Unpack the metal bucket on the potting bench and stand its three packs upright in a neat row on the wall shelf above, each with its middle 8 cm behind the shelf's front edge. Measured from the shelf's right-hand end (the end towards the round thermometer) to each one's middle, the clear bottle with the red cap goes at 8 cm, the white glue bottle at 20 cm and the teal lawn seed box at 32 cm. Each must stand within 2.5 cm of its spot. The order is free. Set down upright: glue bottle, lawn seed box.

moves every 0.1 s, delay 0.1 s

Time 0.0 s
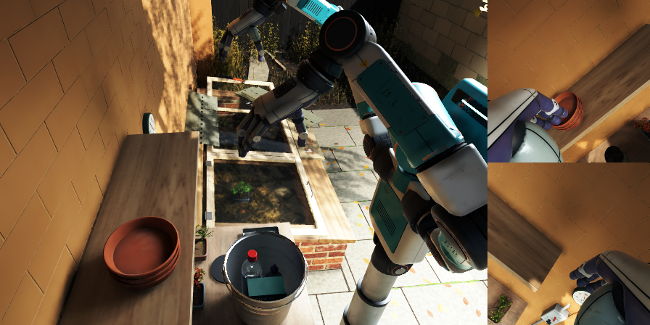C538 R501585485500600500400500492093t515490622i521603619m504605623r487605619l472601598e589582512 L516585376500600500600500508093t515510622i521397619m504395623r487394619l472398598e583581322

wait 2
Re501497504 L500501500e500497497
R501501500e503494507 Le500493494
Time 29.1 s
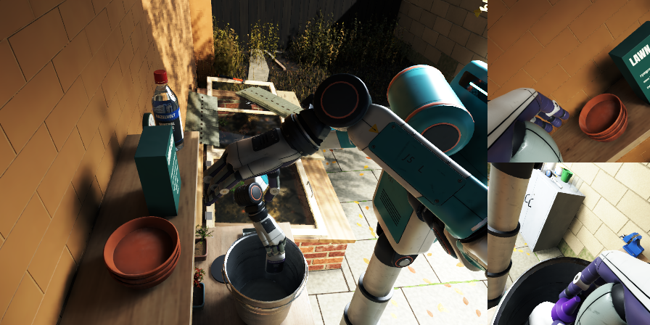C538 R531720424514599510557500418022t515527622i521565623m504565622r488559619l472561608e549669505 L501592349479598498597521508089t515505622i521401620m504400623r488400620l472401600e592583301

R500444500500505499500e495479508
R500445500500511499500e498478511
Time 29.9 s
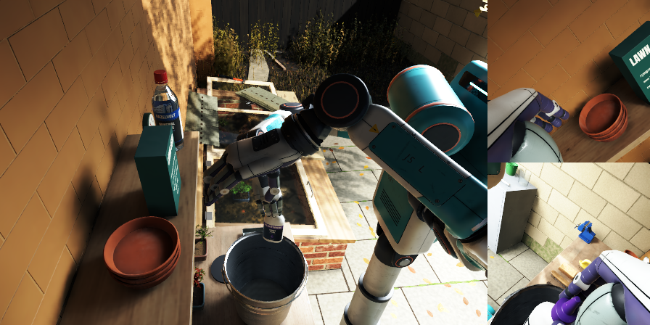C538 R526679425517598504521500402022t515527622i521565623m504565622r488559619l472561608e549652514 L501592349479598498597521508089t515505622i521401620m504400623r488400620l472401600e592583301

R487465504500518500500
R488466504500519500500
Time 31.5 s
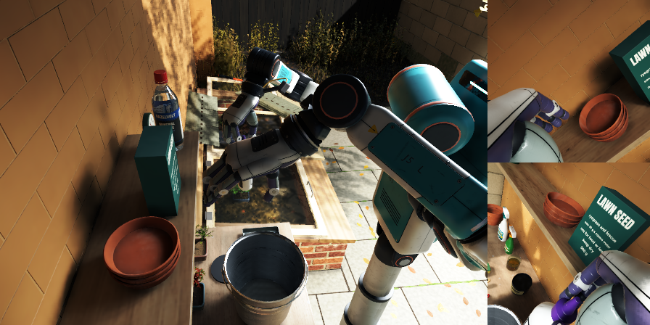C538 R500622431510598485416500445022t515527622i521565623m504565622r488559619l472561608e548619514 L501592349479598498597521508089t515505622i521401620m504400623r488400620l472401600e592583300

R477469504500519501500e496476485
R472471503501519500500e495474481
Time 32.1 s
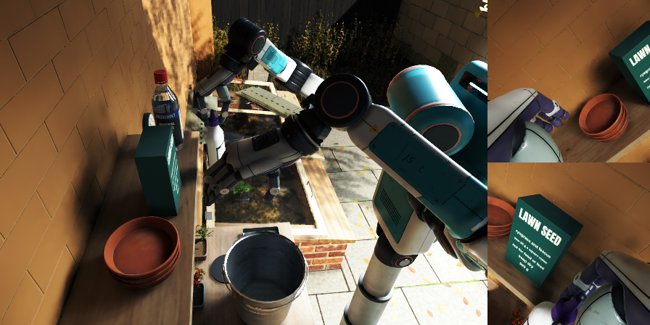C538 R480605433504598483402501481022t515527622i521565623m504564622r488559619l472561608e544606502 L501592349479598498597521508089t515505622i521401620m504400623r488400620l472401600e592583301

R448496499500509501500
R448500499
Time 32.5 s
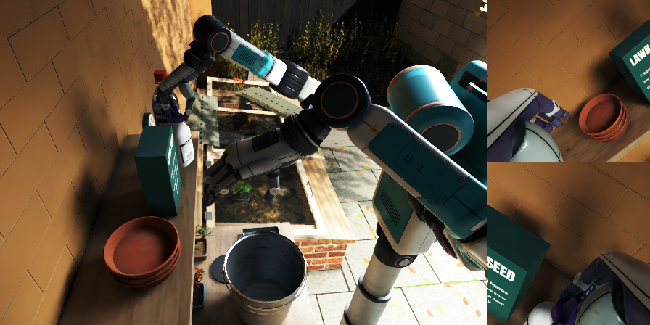C538 R455605432502598482400501492022t515527622i521565623m504564622r488559619l472561608e537602480 L501592349479598498597521508089t515505622i521401620m504400623r488400620l472401600e592583301

R477512499
R489513499
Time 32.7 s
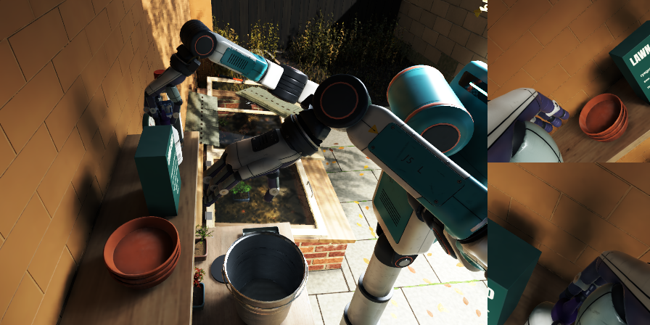C538 R449607432502598482400501492022t515527622i521565623m504564622r488559619l472561608e536602475 L501592349479598498597521508089t515505622i521401620m504400623r488400620l472401600e592583301

R497510500
hold
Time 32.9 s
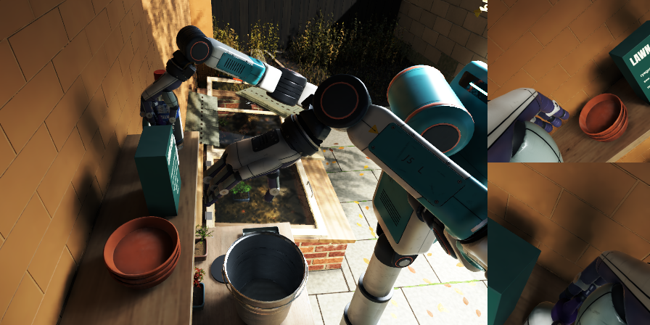C538 R448610432502598482400500492022t515527622i521565623m504564622r488559619l472561608e535604476 L501592349479598498597521508089t515505622i521401620m504400623r488400620l472401600e592583301

hold
hold
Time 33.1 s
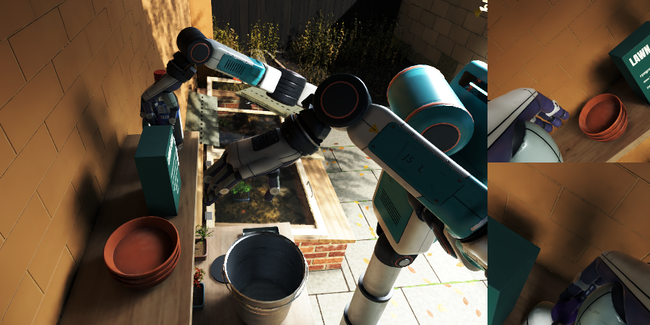C538 R448610432501598482400500492022t515527622i521565623m504564622r488559619l472561608e535604476 L501592349479598498597521508089t515505622i521401620m504400623r488400620l472401600e592583301

R500501500t502514496i499491498
R500503501t501506498i500496499m500498499
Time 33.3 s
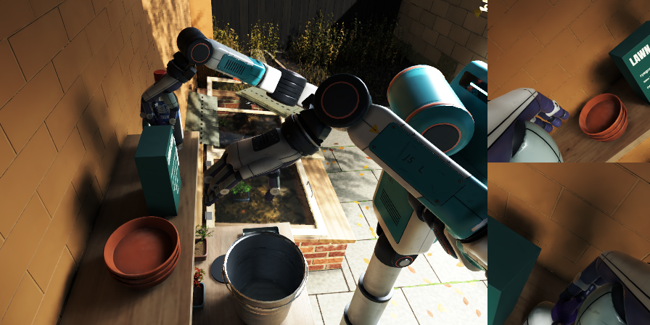C538 R448610432501598482400500492022t515527622i521565623m504564622r488559619l472561608e535604476 L501592349479598498597521508089t515505622i521401620m504400623r488400620l472401600e592583301

Rt500499500i500501500m500501500
Rr500501500l500501500
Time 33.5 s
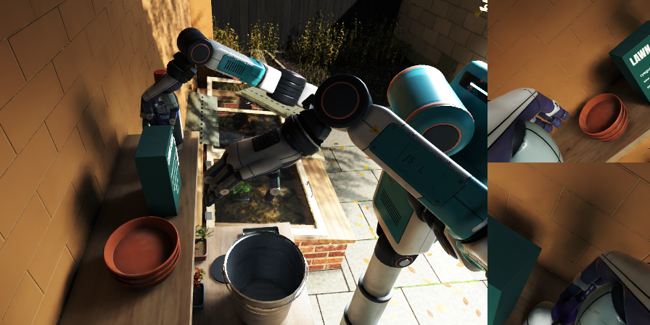C538 R448610432501598482400500492023t515527622i521565623m504564622r488559619l472561608e535604476 L501592349479598498597521508089t515505622i521401620m504400623r488400620l472401600e592583301

Ri500501500m500501500
Rt500499500i500501500m500501500r500502500l500502500
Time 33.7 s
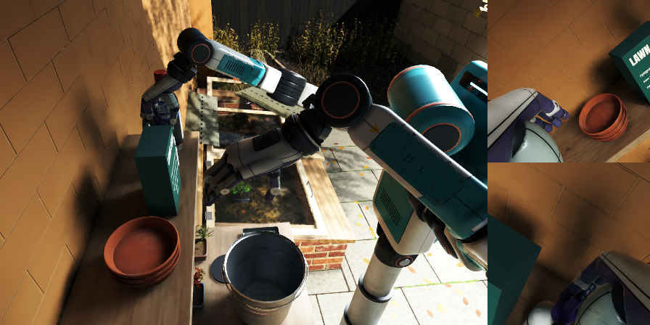C538 R448610432501598482400500492025t515526622i521566623m504565622r488560619l472562608e535604476 L501592349479598498597521508089t515505622i521401620m504400623r488400620l472401600e592583301

Rt500498500i500502500m500502500r500503500l500503500
R501498500t500495500i500507500m500506500r500507500l500507500
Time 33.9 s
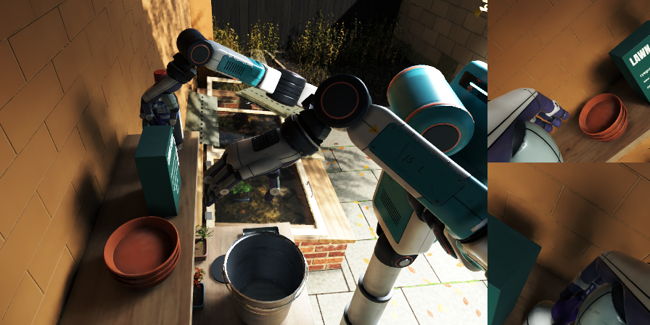C538 R448611432501598482400500492027t515525622i521567623m504566622r488561619l472563608e535605477 L501592349479598498597521508089t515505622i521401620m504400623r488400620l472401600e592583301

R502488500t500492500i500511499m500509500r500513500l500511500e503489495
R503477500500500501500t500491500i500511499m500512500r500512500l500513499
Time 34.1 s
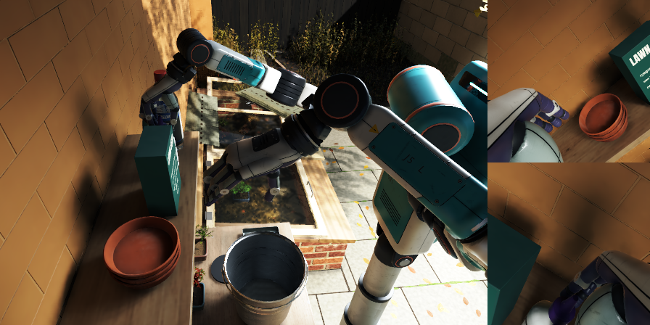C538 R448609432502598482400500492037t515521622i521573624m504571622r488568619l472569608e535603476 L501592349479598498597521508089t515505622i521401620m504400623r488400620l472401600e592583301

R510467501t500490500i500510499m500512500r500515500l501513498
R519465503500500501500t500491500i500508499m500510500r500513500l501510498
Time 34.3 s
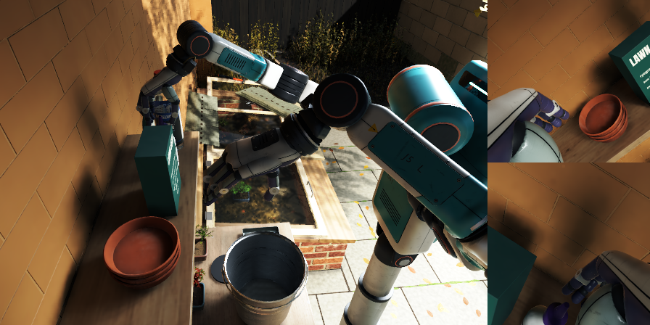C538 R450602432501598482400499492050t515515622i521580623m504579622r488576620l472578607e537599474 L500592349479598498597521508089t515505622i521401620m504400623r488400620l472401600e592583301

R531475506500500502500t500495500l500509498
R540489510
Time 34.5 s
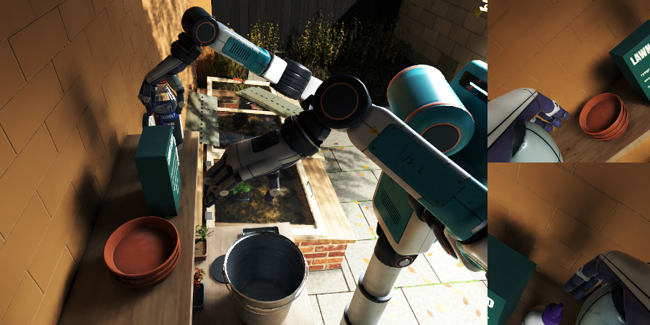C538 R454597432500598482400498492058t515511622i521583623m504583622r487583620l473582606e538597474 L501592348479598499597521508089t515505622i521401620m504400623r488400620l472401600e592583301

R545497513500500502500e514508550 L500499503
R549499514499500504500e517508551 L499500502
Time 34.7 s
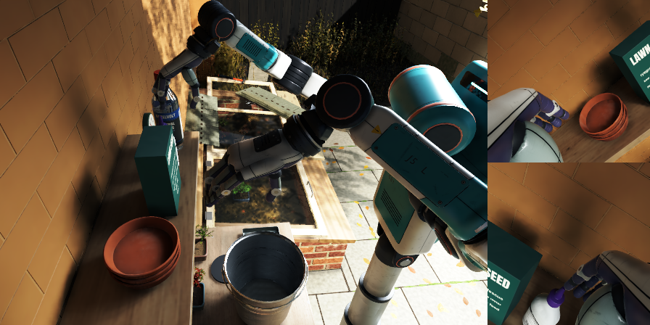C538 R466595436497598483400496492060t515510622i521585623m504585622r487585619l472586605e542599489 L501592349479598498597521508089t515505622i521401620m504400623r488400620l472401600e592583301

R548500512499500504500e517509544
R541500508e514506530
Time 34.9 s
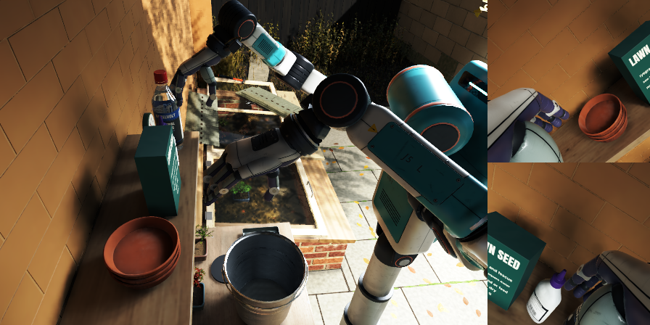C538 R476595439493598482401491493060t515510622i521585623m504585622r487585619l472586605e545601500 L501592349479598498598521507089t515505622i521401620m504400623r488400620l472401600e592583301

R527500504500500500500
R511500501
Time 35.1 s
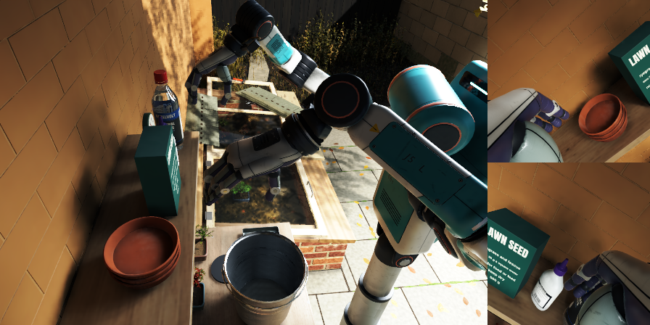C538 R482595440492598482401491493060t515510622i521585623m504585622r487585619l472586605e547601503 L501592349479598498597521508089t515505622i521401620m504400623r488400620l472401600e592583301

R501500500500499499500
hold
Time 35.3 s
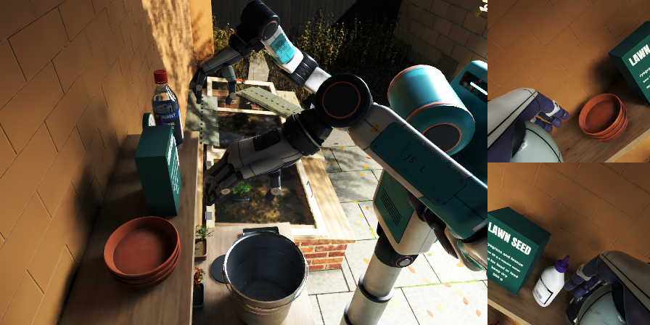C538 R483595440493598482401491492060t515510622i521585623m504585622r487585619l472587605e548601504 L501592349479598498597521508089t515505622i521401620m504400623r488400620l472401600e592583301

hold
hold
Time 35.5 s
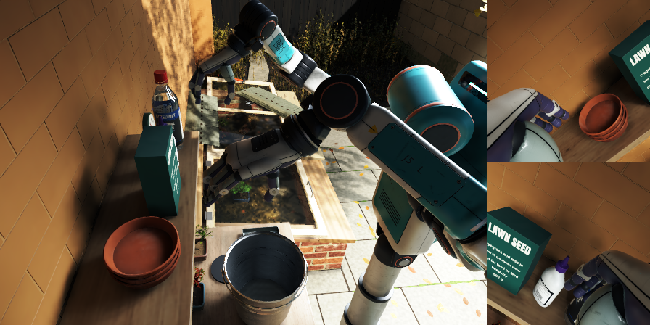C538 R483595440493598482401492492060t515510622i521585623m504585622r487585619l472587605e548601504 L501592349479598498597521508089t515505622i521401620m504400623r488400620l472401600e592583301

L501499500
hold
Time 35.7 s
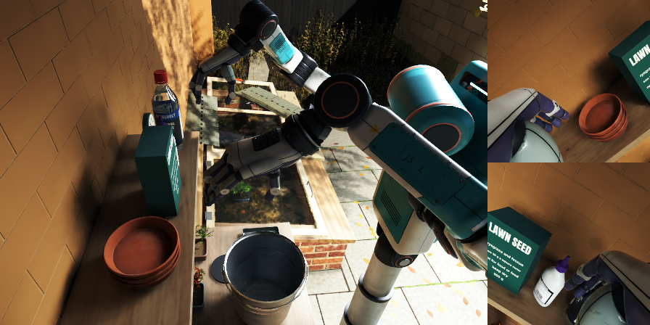C538 R483595440493598482401492492060t515510622i521585623m504585622r487585619l472587605e548601504 L501592349479598498597521508089t515505622i521401620m504400623r488400620l472401600e592583301

hold
hold
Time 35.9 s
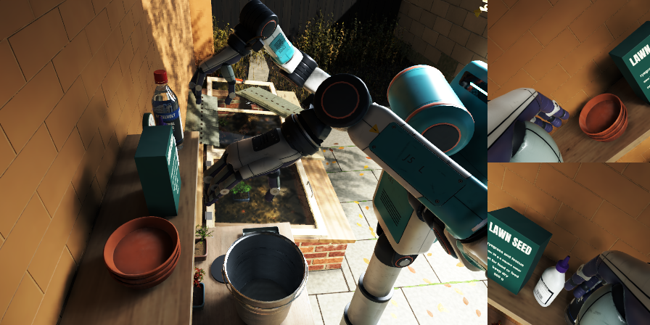C538 R483595440493598482401492492060t515510622i521585623m504585622r487585619l472587605e548601504 L501592349479598498597521508089t515505622i521401620m504400623r488400620l472401600e592583301

hold
hold
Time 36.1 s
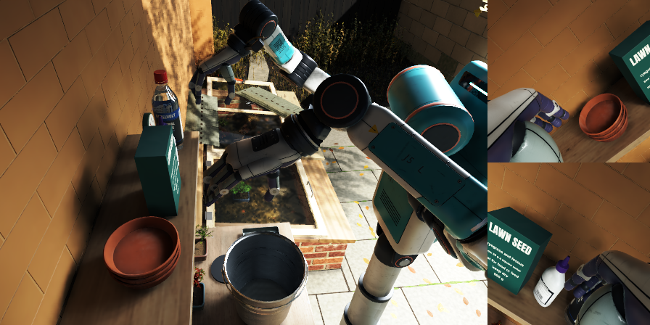C538 R483595440493598482401492492060t515510622i521585623m504585622r487585619l472587605e548601504 L501592349479598498597521508089t515505622i521401620m504400623r488400620l472401600e592583301

hold
hold
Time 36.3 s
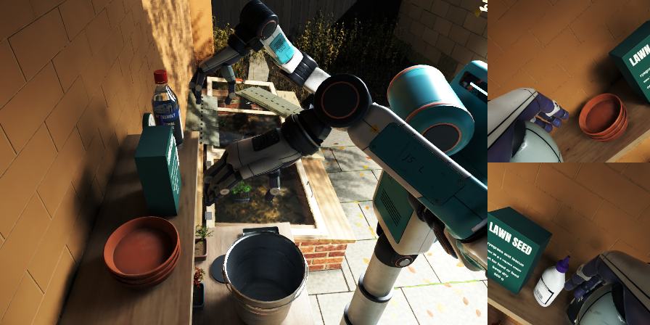C538 R483595440493598482401492492060t515510622i521585623m504585622r487585619l472587605e548601504 L501592349479598498597521508089t515505622i521401620m504400623r488400620l472401600e592583301

hold
hold
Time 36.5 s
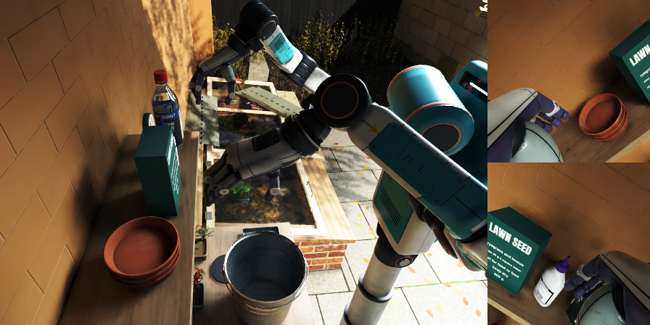C538 R483595440493598482401492492060t515510622i521585623m504585622r487585619l472587605e548601504 L501592349479598498597521508089t515505622i521401620m504400623r488400620l472401600e592583301

hold
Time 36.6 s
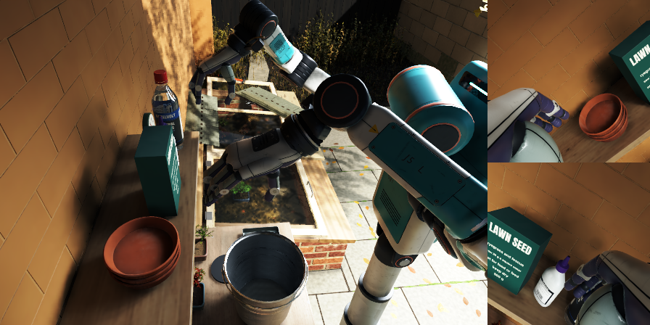C538 R483595440493598482401492492060t515510622i521585623m504585622r487585619l472586605e548601504 L501592349479598498597521508089t515505622i521401620m504400623r488400620l472401600e592583301

hold
hold
hold
hold
hold
hold
hold
hold
hold
hold
hold
hold
hold
hold
hold
hold
hold
hold
hold
hold
R499500499
hold
hold
hold
hold
hold
hold
hold
hold
hold
hold
hold
hold
hold
hold
hold
hold
hold
hold
hold
hold
hold
hold
hold
hold
R501500501 L501500501500500500500
R500500502 L499500502
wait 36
R502499499 L503499499
hold
hold
hold
hold
hold
hold
hold
hold
hold
hold
hold
hold
hold
hold
hold
hold
hold
hold
hold
hold
hold
hold
hold
hold
hold
hold
hold
hold
hold
L502499500
hold
L499500501
L499500501
hold
L501499500
done
